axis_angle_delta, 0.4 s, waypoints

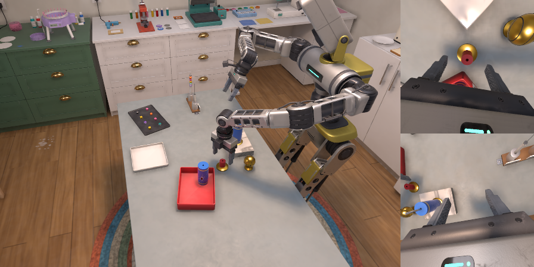R 427 -192 1005, 43 -2 -90, -5 -100 0, 76. L 544 88 869, 1 0 -100, -47 88 0, 82. Base. Camera 906 974 1787, -21 -74 -64, -96 28 0

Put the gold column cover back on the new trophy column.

right position: 1.3 -7.7 -1.8; rotation: -0.74 -0.21 -0.64 0.2
left position: 0.0 0.0 0.0; rotation: -0.15 -0.97 -0.17 0.1
base: 0.0 0.0 0.0
